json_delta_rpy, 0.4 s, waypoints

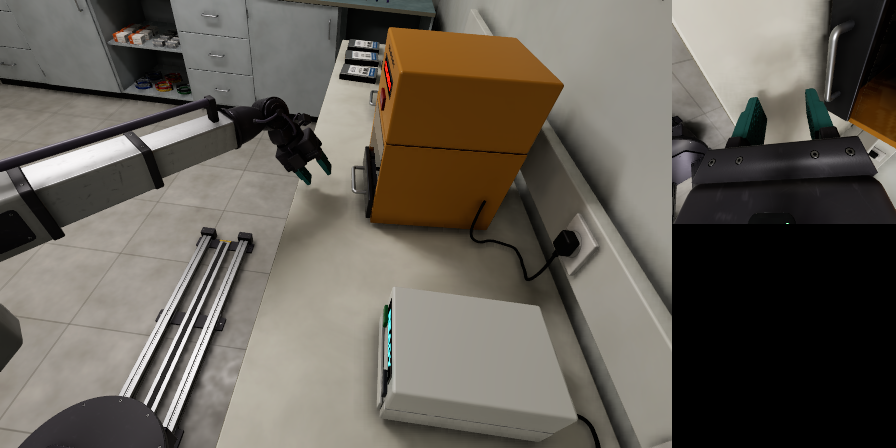R 603 -534 914, 6 -59 -81, 8 -80 59, 50. Camera -90 -631 1441, 70 4 -71, 12 -99 7

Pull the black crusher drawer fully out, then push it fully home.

{"arm": {"position": {"x": -2.2, "y": 19.7, "z": -0.8}, "rotation": {"roll": 0.4, "pitch": 0.3, "yaw": 0.0}}}
